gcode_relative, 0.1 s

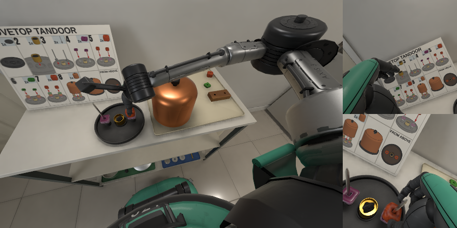R 454 11 95, 2 23 -97, 100 -10 0, 26, tips 15 18 124, 15 72 125, 7 45 63, -10 43 57, -22 42 51. L 396 271 365, 34 -25 -91, -94 0 -35, 96, tips 15 12 123, 21 -106 124, 4 -106 125, -13 -107 122, -28 -104 102. Base. Camera 147 -28 444, 53 -24 -81, -34 -94 6

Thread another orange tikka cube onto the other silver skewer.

T1 G91 G1 X0.0 Y0.0 Z24.1 A0.0 B0.0 C0.0 S32.3
T1 M100 (thumb) -0.1 2.1 0.0
T1 M100 (ring) 0.0 -1.0 3.6
T1 M100 (little) 1.0 -1.2 3.5
